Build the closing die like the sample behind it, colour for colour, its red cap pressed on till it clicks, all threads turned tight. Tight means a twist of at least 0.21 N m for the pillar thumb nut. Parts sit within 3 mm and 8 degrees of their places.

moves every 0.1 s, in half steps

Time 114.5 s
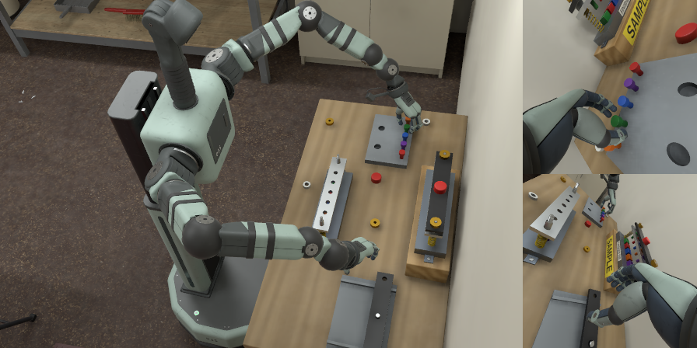C552 R526826428500600500571500571058t513504605i517574605m503575606r490575602e443755407 L576854562500600499430500572032t512483604i520438606m505438605r492467555e503770603

Lt500499500i500504499m500501500
Lt500495500i500507499m500505500
Lt500492500m500508500
L497498501t500496500i500505500m500505500
Lt500496500i500504500m500505500
Lt500496500i500504500m500504500
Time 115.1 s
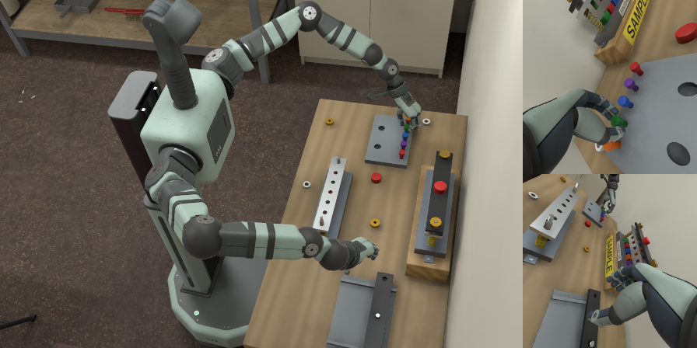C552 R526826428500600500571500571058t513504605i517574605m503575606r490575602e443755407 L577854562500600499430500572019t513477604i520446605m505445605r492467555e503770603

hold
Lm500501500
Lt501494498i499503499m500503498r500499499
Lt501489496i499505498m500505497r500500497
L497494501t501490497m500505498
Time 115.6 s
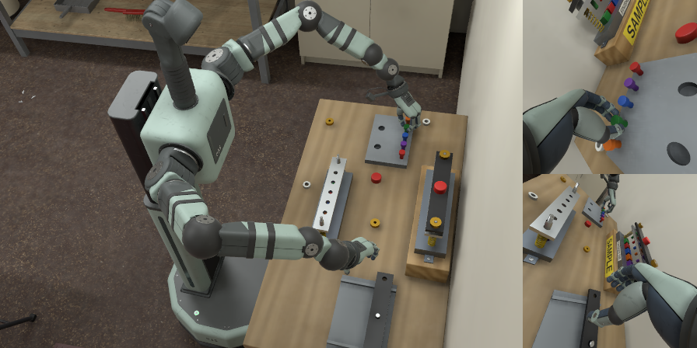C552 R526826428500600500571500571058t513504605i517574605m503575606r490575602e443755407 L577854562500600499430500572013t513474604i520448605m505448604r492466554e503770603

L497476501t501490497i499506499m500505499r500500498
L497454496t501490497r500500498
L494434481m500505498r500500498e493472501
Re505508498 L487422464i499506498r500500498
L478428446t500491498r500500498
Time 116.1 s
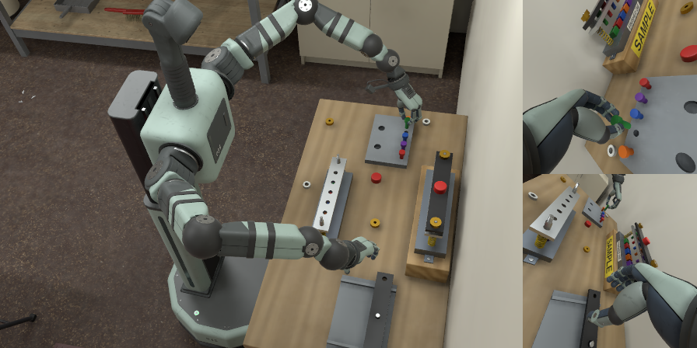C552 R526826428500600500571500571058t513504605i517574605m503575606r490575602e443756406 L576840558500600499430501572012t513473604i520449605m505449605r492466550e501763604

L469440430t500492498i499505498m500504499r500500498
L457452422i499504499m500503499r500499498
L447462421t501492498
L438472425t501493498i500503499
L429478432t501494498m500503499r500499499
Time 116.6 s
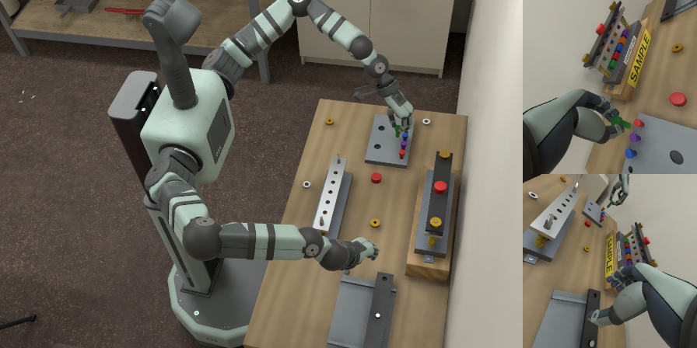C552 R526826428500600500571500571058t513504605i517574605m503575606r490575602e443756406 L563828537500600500430500572013t513474604i520449605m505449605r492465548e499753600

L423482435t500495499m500502499
L419486440i499503499r500499500
L416490445t500494498
L414494449497500501500t501493498m500503499
L409496453e498484481
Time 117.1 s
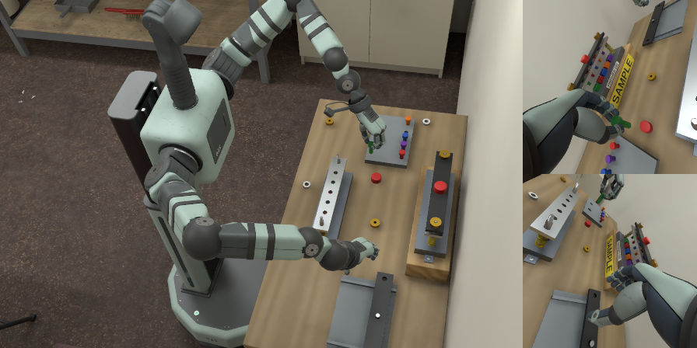C552 R526826428500600500571500571058t513504605i517574605m503575606r490575602e443756406 L541825521500600499430501572013t512474604i520449605m505448605r492464548e497746596

L408498457t501492498i499504499e499482472
L409502462m500504499r500500499e500480466
L414504467e500480462
L433508477
L457510487
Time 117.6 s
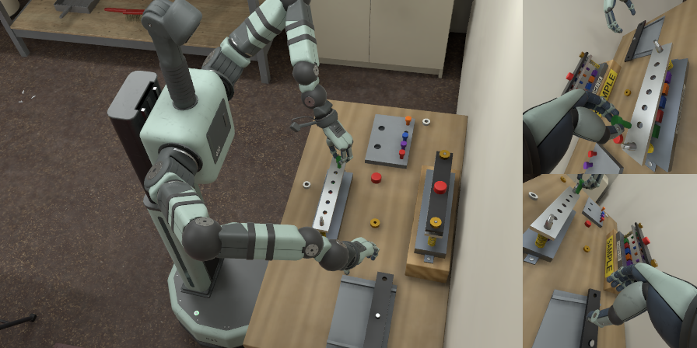C552 R526826428500600500571500571058t513504605i517574605m503575606r490575602e443756406 L519826511500600499430501572013t513474604i520449605m505448605r492464547e496740587

L480506494
Lt501494499i500504499m500503499
hold
hold
L497498501t500495499i499503499m500502499r500500501
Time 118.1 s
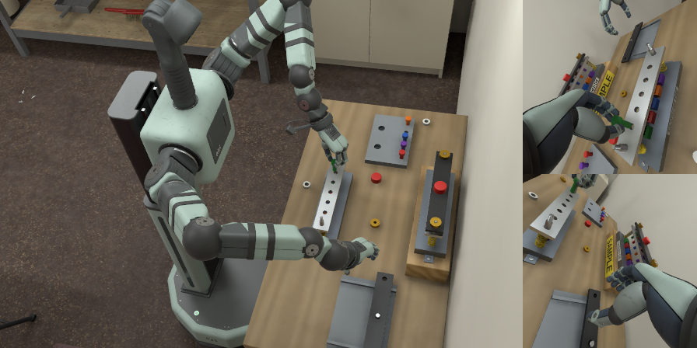C552 R526826428500600500571500571058t513504605i517574605m503575606r490575602e443756406 L516827510500600499430501572013t513474604i520449605m505449605r492464547e497740586

Lt500496499i499502499
Lt500497499m500501499r500501502
Li500501499r500501503
hold
Lt500494498i500503499m500502499
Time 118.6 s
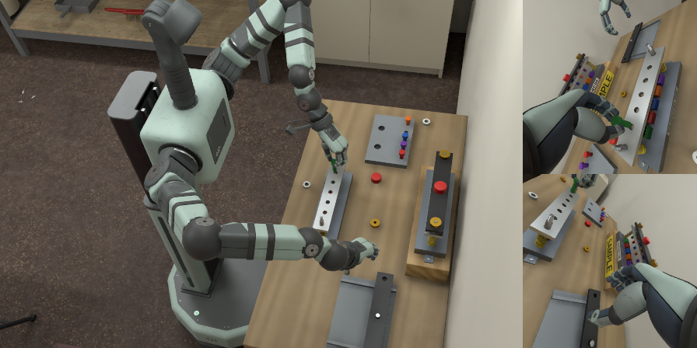C552 R526826428500600500571500571058t513504605i517574605m503575606r490575602e443756406 L516827510500600499430501572014t513475604i520448605m505448605r492465550e497740586

L498500504t501491498i499505499m500504499r500500499
Lt501489497m500505498r500499498
Lt501489497i499506499
Lt501490497r500499498
Lt501492497i499505498
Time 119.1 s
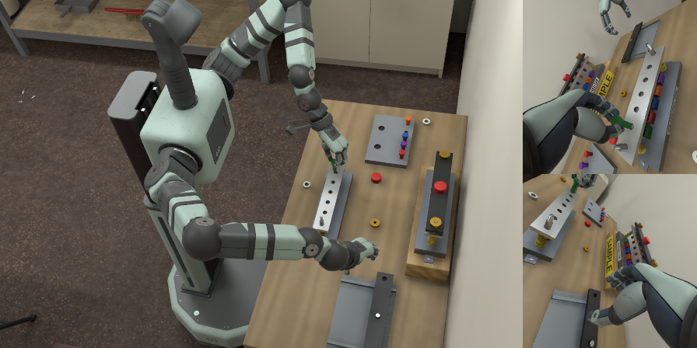C552 R526826428500600500571500571058t513504605i517574605m503575606r490575602e443756406 L516827510500600499430501572012t513473604i520449605m505448605r492464548e497740586

Lt501493498i499504498m500504498
L501500503t501495499i499503499m500503499
L503502504t501493498
L503508504498500499500t501491498i499504499m500504499
L499512502
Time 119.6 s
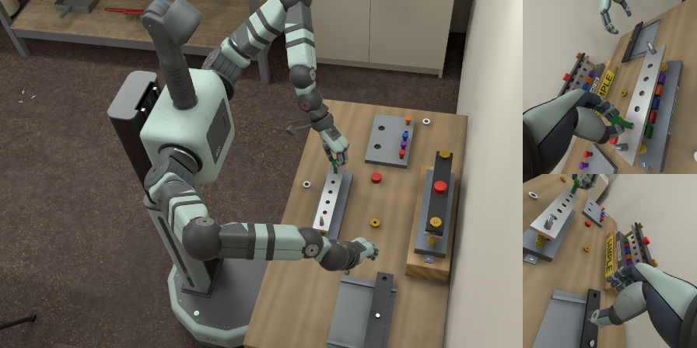C552 R526826428500600500571500571058t513504605i517574605m503575606r490575602e443756406 L517828510500600499430501572013t513474604i520449605m505449605r492464547e497741586

L496514503
L498512504t500493498m500503499
L499508502t500494499
L499506502t500495499i500503499
L497506501m500502499
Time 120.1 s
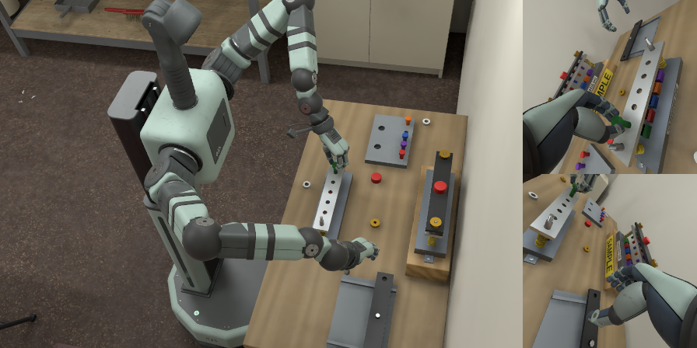C552 R526826428500600500571500571058t513504605i517574605m503575606r490575602e443756406 L517831510500600498430501572013t512474605i520449605m505448605r492464547e499742585

L497502501t501496499i500502499r500500501
Lr500501502
Lt501497499m500501499
Li499502500r500501502
L498504504t500495499m500502500
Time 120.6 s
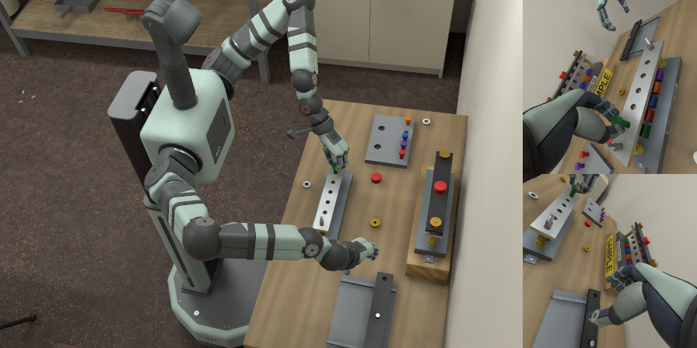C552 R526826428500600500571500571058t513504605i517574605m503575606r490575602e443756406 L517832510500600498430501572014t513475604i520448605m505448605r492465549e499743585

L498512504t500492498i499504499m499503499
L499520502m499504499r500499498
L499524502t501493498
L497524501t501494499i500503499m500503499
L497516501t501495499m500502499
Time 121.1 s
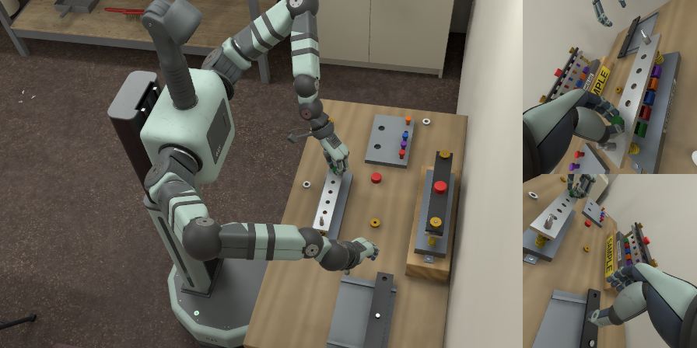C552 R526826428500600500571500571058t513504605i517574605m503575606r490575602e443756406 L517836510500600498430501572013t513474604i520449605m504449605r492464548e501746584

L498508504
L498502504t500496499r500500501
Li499502500m500501500
Lt500497499r500501502
hold
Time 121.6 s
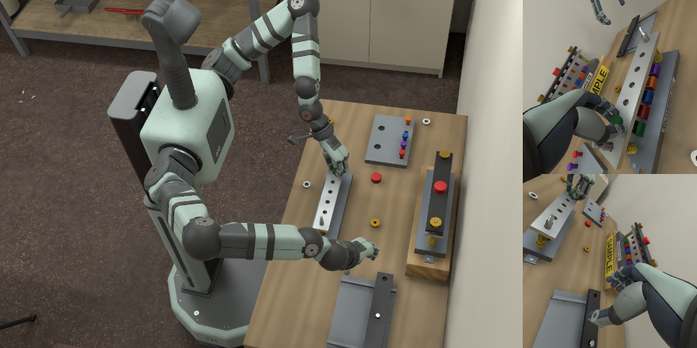C552 R526826428500600500571500571058t513504605i517574605m503575606r490575602e443756406 L517838510500600498430501572013t513474604i520448606m505448605r492464549e502747584

Lt500499500i500501500m500501500
Lt500500501r500499499
Lt500501500i500500499m500500499
Li500499500m500499500
Lt500502500
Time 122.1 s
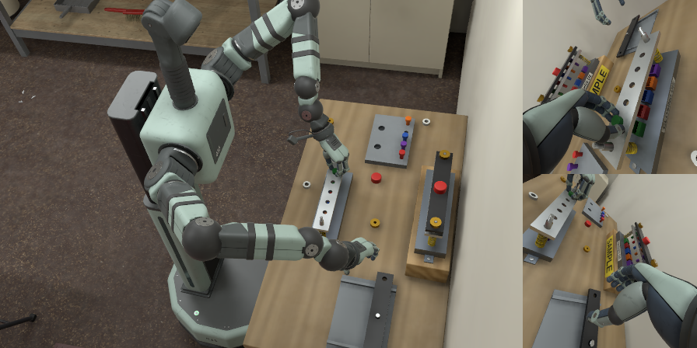C552 R526826428500600500571500571058t513504605i517574605m503575606r490575602e443756406 L517838510500600498430501572015t513475605i520448605m505448605r492464549e502747584

Lt500502500i500498500m500498500
Lt500506500i500495500m500495500
Lt500510500i500492500m500492500r500501503
Lt500511500i500493500r500502505
Lt500510500m501495500r500502505
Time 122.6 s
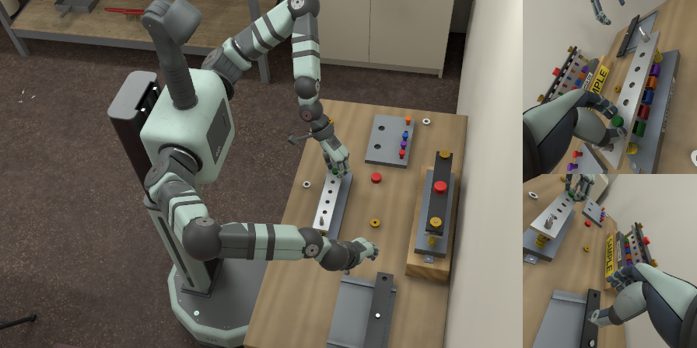C552 R526826428500600500571500571058t513504605i517574605m503575606r490575602e443756406 L517838510500600498430501572029t513482604i520440606m505440606r492465551e502747584

Lr500501504
hold
L497488501t500498500
L497466501t500496500
L508444506500496500500t500495500
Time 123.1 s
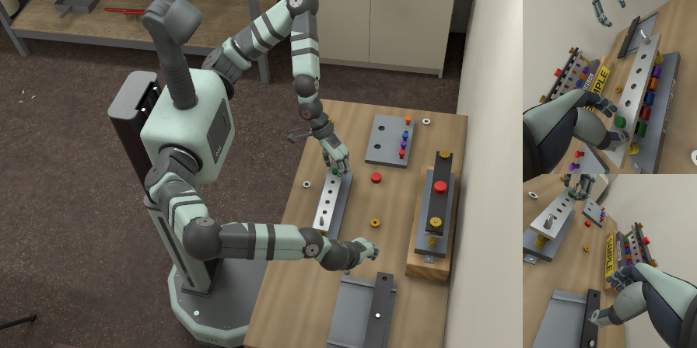C552 R526826428500600500571500571058t513504605i517574605m503575606r490575602e443756406 L517835510500600498430501572035t513486604i520439606m506438605r492466555e500744584

L524432515500492500500e473472526
L546446524500492500500e483490534
L571480537502490501500e499512533
L585508544503488499500
L587522545501490498500
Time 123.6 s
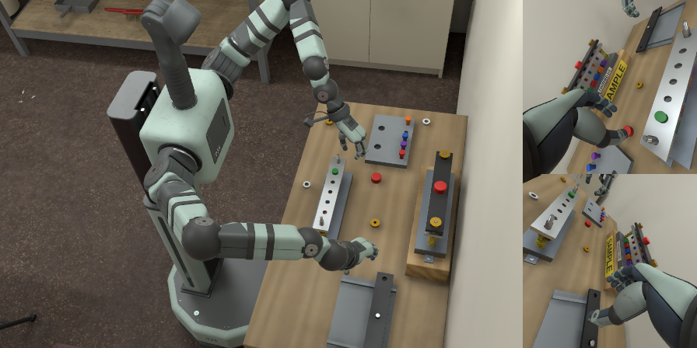C552 R526826428500600500571500571058t513504605i517574605m503575606r490575602e443756406 L532826518500600499424500565032t513483604i520439606m506438605r492466555e497743592

L583530543500490500500
L581532544500490500500
L579534543501490498500
L582534542501490498500
L578538540500490500500
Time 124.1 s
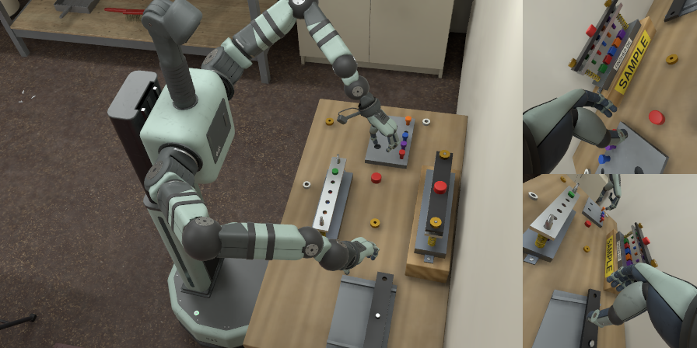C552 R526826428500600500571500571058t513504605i517574605m503575606r490575602e443756406 L555835529500600500419500558032t513483604i520439606m506438605r492466555e501752595

L575540539500490500500
L557538529501492498500
L531534518501492498500
L513524509
hold
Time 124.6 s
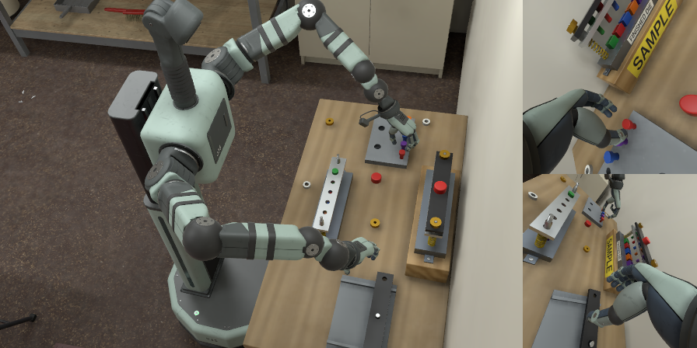C552 R526826428500600500571500571058t513504605i517574605m503575606r490575602e442756406 L569845536500600500414500552032t513483604i520439606m506438605r492466555e506760592

hold
hold
L497500501
hold
hold
L497498501
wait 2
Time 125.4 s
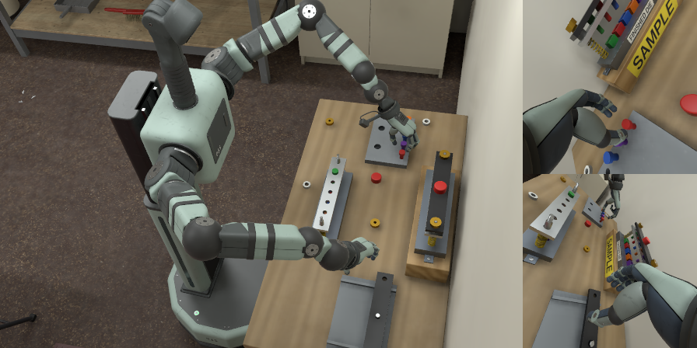C552 R526826428500600500571500571058t513504605i517574605m503575606r490575602e443756406 L569845536500600500414500552032t513483604i520439606m506438605r492466555e506760592

L499516502e507520499
L500532504499498502500
L499536506
L499528502
L497516501
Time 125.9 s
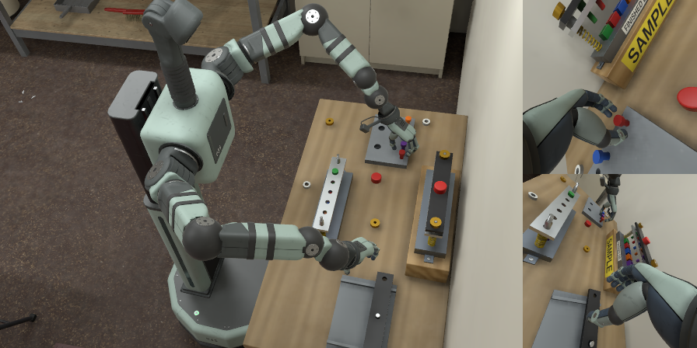C552 R526826428500600500571500571058t513504605i517574605m503575606r490575602e443756406 L569853536499600500414499551032t513483604i520439606m506438605r492466555e507765591

L497504501
hold
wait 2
Lt500497500i500504500m500504500
Lt500493500i500506500m500505500
Lt500490500m500505500
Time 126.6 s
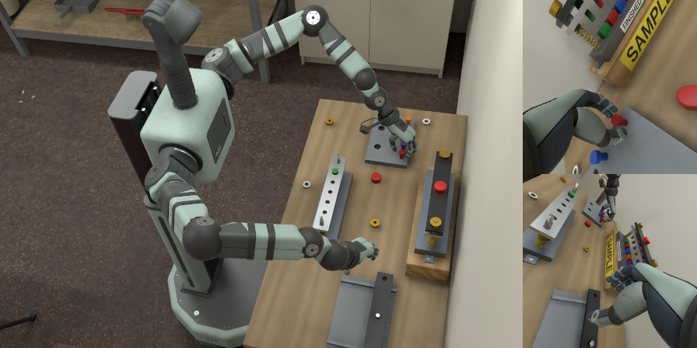C552 R526826428500600500571500571058t513504605i517574605m503575606r490575602e443756406 L569853536499600500414499551027t513481604i520442606m506441605r492466555e507765591

Lt500496500i500506500m500505500
Lt500496500i500505500m500505500
Lt500499499i499502499m500502499
Lt500493499i499504499m500503499r500500499
Lt500501500i500501500m500501500r500500501
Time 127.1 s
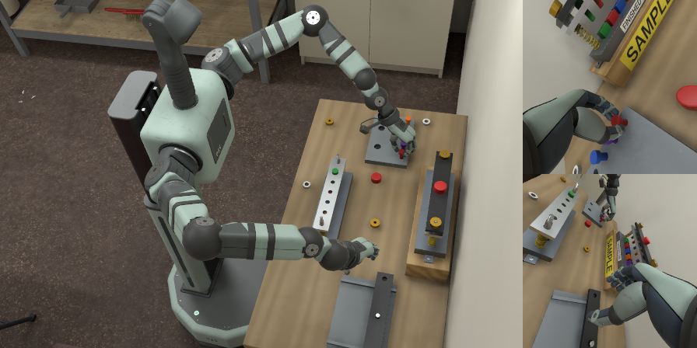C552 R526826428500600500571500571058t513504605i517574605m503575606r490575602e443756406 L569853536499600500414499551015t513475604i520447605m505446605r492466555e507765591

Lt500497499i500504499m500503499r499500500
Lt500493498i499505499m500505499r500500498
Lt501489497i499506498m499505498
hold
L497486501t501489497m500505498r500500498
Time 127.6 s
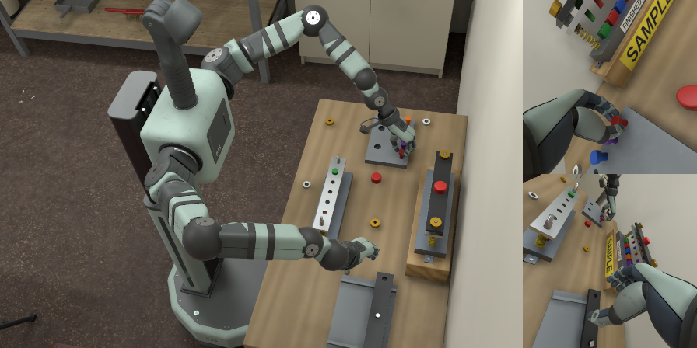C552 R526826428500600500571500571058t513504605i517574605m503575606r490575602e443756406 L569853536499600500414499551012t513474604i520449605m505448605r492466553e507765591

L497464501t501490497m500505498r500500498
L486442493r500500498
L465428480r500500498
L443426466499500497500t501491498r500500498
L429436459t500492498r500500498
